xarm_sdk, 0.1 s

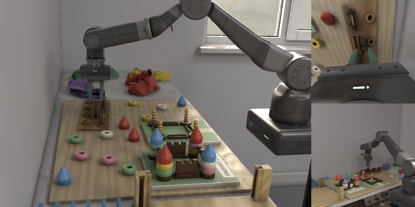R 756 -184 915, 0 0 -100, 99 -11 0, 30. Base. Camera 796 1190 1339, -18 -93 -31, -98 18 4
arm.set_servo_cartesian([756.2, -184.2, 915.3, -180.0, 0.1, 83.7])
arm.set_gripper_position(230)
base.move(0.0, 0.0, 0.0)

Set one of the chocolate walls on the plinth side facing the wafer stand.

arm.set_servo_cartesian([755.9, -183.5, 912.0, -180.0, 0.1, 83.6])
